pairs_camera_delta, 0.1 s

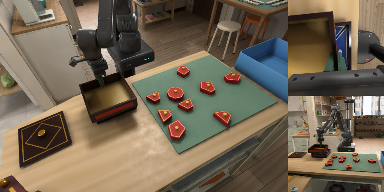R -202 -61 792, 3 69 73, -44 -64 63, 8. Base. Camera 616, -6 -69 -72

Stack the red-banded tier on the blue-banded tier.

position x=-9 y=-23 z=+27 rotation rx=-0.3 ry=+0.3 rz=-0.1 grip=-8 | base forward=+0 left=+0 turn_left=+0.0
